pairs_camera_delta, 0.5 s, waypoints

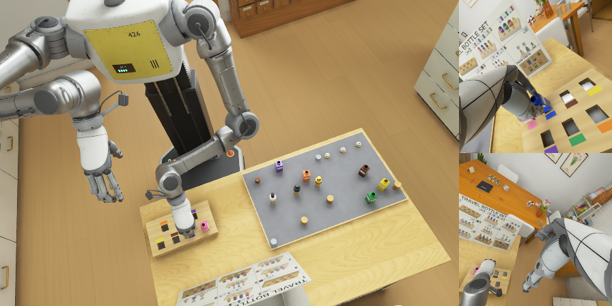R -280 56 833, 13 50 86, 5 86 -50, 104, tips 9 -10 133, 25 112 135, 7 113 135, -11 113 131. L -155 282 1214, 13 50 86, -34 -79 51, 11, tips 15 -32 134, 17 -68 135, 7 -49 68, -11 -46 60. Base. Camera 1253, -13 -50 -86

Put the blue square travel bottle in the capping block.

R: position x=+0 y=+0 z=+0 | L: position x=+2 y=+6 z=+9 rotation rx=-0.1 ry=-0.4 rz=-0.6 grip=-11 thumb thumb_x=+1 thumb_y=-15 thumb_z=-4 index index_x=+2 index_y=+16 index_z=-5 middle middle_x=+0 middle_y=+0 middle_z=+1 ring ring_x=+0 ring_y=+0 ring_z=+0 | base forward=+0 left=+0 turn_left=+0.0
